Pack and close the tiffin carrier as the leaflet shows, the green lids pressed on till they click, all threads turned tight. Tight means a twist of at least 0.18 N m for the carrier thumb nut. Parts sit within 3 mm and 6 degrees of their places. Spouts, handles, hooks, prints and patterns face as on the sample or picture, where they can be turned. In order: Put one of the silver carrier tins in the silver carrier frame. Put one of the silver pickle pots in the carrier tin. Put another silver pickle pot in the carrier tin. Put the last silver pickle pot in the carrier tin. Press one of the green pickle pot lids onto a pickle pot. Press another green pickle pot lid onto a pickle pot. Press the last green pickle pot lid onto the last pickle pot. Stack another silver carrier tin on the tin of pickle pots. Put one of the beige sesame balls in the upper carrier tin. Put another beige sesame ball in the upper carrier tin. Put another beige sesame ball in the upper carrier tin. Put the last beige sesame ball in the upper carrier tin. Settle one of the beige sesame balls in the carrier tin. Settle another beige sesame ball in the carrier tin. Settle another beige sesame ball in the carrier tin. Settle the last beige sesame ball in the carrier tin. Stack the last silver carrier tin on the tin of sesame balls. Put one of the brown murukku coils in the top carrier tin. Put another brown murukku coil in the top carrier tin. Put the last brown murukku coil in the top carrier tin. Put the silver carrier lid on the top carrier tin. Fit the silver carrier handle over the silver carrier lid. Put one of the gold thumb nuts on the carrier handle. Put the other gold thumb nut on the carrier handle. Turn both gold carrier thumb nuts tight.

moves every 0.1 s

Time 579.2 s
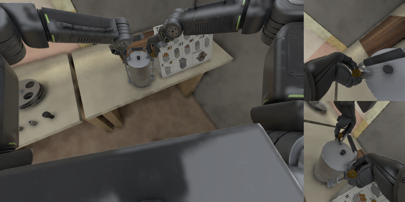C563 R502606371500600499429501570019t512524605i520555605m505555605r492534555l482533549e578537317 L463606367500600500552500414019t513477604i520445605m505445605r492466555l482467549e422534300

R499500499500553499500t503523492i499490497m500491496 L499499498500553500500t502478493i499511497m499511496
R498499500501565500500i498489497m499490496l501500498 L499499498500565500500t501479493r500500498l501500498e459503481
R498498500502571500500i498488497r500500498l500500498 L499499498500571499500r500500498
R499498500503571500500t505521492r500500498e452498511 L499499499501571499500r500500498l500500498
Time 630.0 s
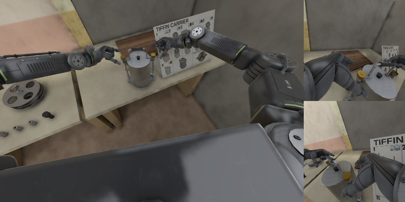C563 R506605374427555459451500587048t513498604i513581605m505536562r492534555l482533550e590571309 L457605366583554515517500401052t513505604i512418606m505463563r492467555l482468550e388551279

Rt500511487i500488487 L506502500t500487488i500509489
R498500498500498500500t500511490i500490490 L505503500t500489488i500509488
R498500498500497500500t501511495i501490495 L505503500t501489492i501510494
Rt499502500i500498500 L506503500t501491497i501507498
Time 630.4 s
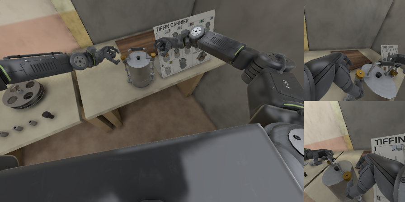C563 R506605374428554457449500586026t513513591i513566592m505536562r492534555l482533550e589571310 L458606366583554514516500401030t513490592i513433592m505463563r492467555l482468550e389552280

R498500498500497500500t500500499i500499500 L506503499t500496499i501502499m500500499l501499500
R499501498t500502500i500499500 L506503499500501500500t500497499i500503499
R499501498500498500500t500507498i501491497m500500499r500500499l500500499 L506503499t500498499i501505498
R499501498500498500500t501513497i503485495m500500497r500500497l500500498 L506503500t500491497i501512496m500500498r500499498l500500499
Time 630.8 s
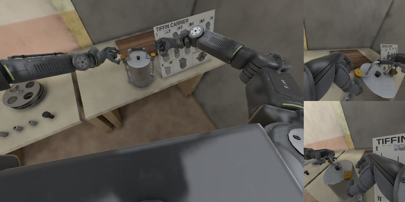C563 R505606373429554456447500585021t513516591i514563591m505536562r492534555l482533550e588572310 L460607367583554513516500401021t513484591i514438591m505463562r492467555l482467550e390552281

R498500497500497500500t500499500i500498500m500500501r500500501l500500501 L506503500t500499500i500501500m500500501r500500501l500500501
R498500497t500499500i500500501m500500501r500500501l500500501 L506503500t500499500i500502500m500500501r500500501l500501500
R498500497500497500500t500495502i499507503 L506503500500501501500t500503501i499495502l500500501
R498501498t500499501 L506502499
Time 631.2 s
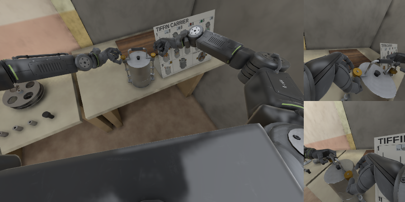C563 R505606373430554454445500583017t514518590i514558591m505536562r492534555l482533550e587572311 L462608367583554513515500401017t514482590i514441591m505463562r492467556l482467550e391553282

R498501498500498500500 L505502499t500501500
R498501498500498500500 L504501499
R499500498500497500500 L503501499
R499500498
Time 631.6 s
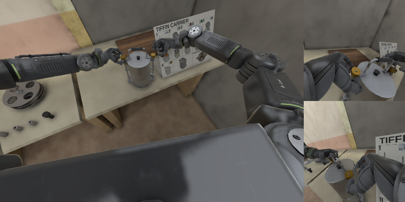C563 R504606373431554452443500582018t514518591i514561592m505536562r492534555l482533550e586573311 L463609367583555512515500401019t513483590i514439591m505463563r492466556l482467550e392553283

R499500498501497500500
R498500498
R498500497500497500500
R498500498
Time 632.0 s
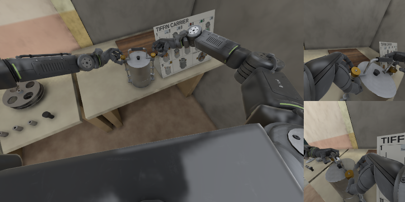C563 R504607373433555450441500580018t514518591i514561592m505536562r492534555l482533550e584573312 L463609367583555512515500401019t513483590i514439591m505463563r492466556l482467550e392553284

R498500498500497500500
R499500498
R499500498500497500500
R498500498
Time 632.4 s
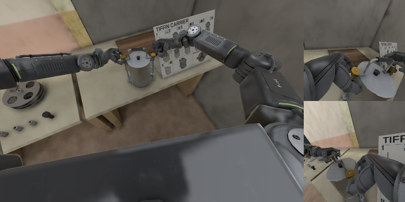C563 R504607372434554448438500579018t514518591i514561592m505536562r492534555l482533550e583573312 L463609367583555512515500401019t513483590i514439591m505463563r492466556l482467550e392553284

R498500498500498500500
R498501497500498500500
R498501497500497500500
hold
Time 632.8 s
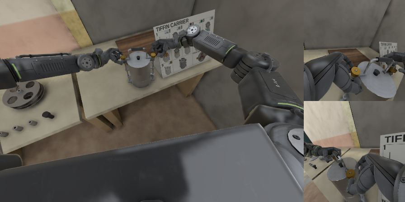C563 R503607372435554447437500577018t514518591i514561592m505536562r492534555l482533550e582574313 L463609367583555512515500401019t513483590i514439591m505463563r492466556l482467550e392553284

R498500498501497500500
hold
R499500498500498500500
R499500498500498500500
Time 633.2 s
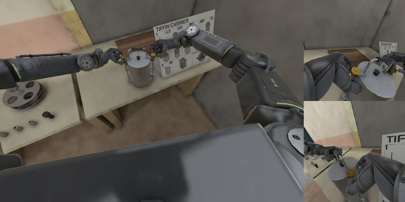C563 R503608372437554445435500576018t514518591i514561592m505536562r492534555l482533550e581574313 L463609367583555512515500401019t513483590i514439591m505463563r492466556l482467550e392553284

R498501498500497500500
R498501497
R498501497500497500500
hold
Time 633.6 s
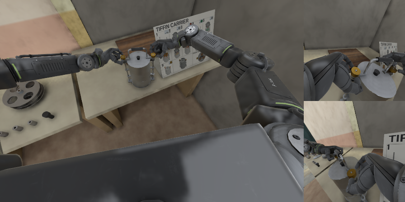C563 R502608371438554443433500574018t514518591i514561592m505536562r492534555l482533550e579574314 L463609367583555512515500401019t513483590i514439591m505463563r492466556l482467550e392553284

R499500498500498500500
R498500498500498500500
R498500498500497500500
R498500498
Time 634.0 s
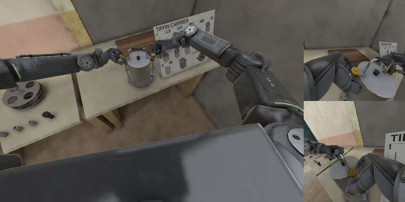C563 R502608371439554442431500572018t514518591i514561592m505536562r492534555l482533550e578574314 L463609367583555512515500401019t513483590i514439591m505463563r492466556l482467550e392553284

R498500498500497500500
R499500497
R499500497500497500500
R499501498
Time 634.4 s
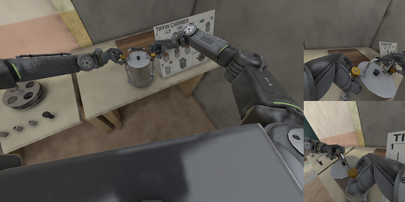C563 R501609371441554440429500570018t514518591i514561592m505536562r492534555l482533550e577574315 L463609367583555512515500401019t513483590i514439591m505463563r492466556l482467550e392553284

R498501498501497500500
hold
R498500498500498500500
R499500498
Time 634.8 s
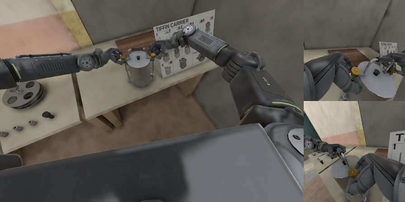C563 R501609370442554439427500568018t514518591i514561592m505536562r492534555l482533550e575575315 L463609367583555512515500401019t513483590i514439591m505463563r492466556l482467550e392553284

R499500498500499500500
hold
R500499498
hold
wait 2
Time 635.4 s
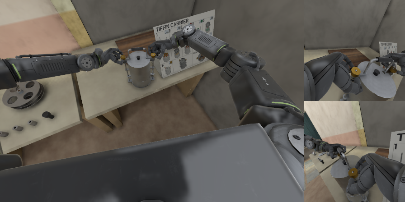C563 R501609370443554438427500568018t514518591i514561592m505536562r492534555l482533550e574575316 L463609367583555512515500401019t513483590i514439591m505463563r492466556l482467550e392553284

hold
R500499497t501504500i500496500 L502500499t501496500i501504500
R499499496t501505500i500495500 L503500499t501495500i501505500
Ri500495500
R499499496500501500500t500499500i501495500 L505499498500501500500i500505500
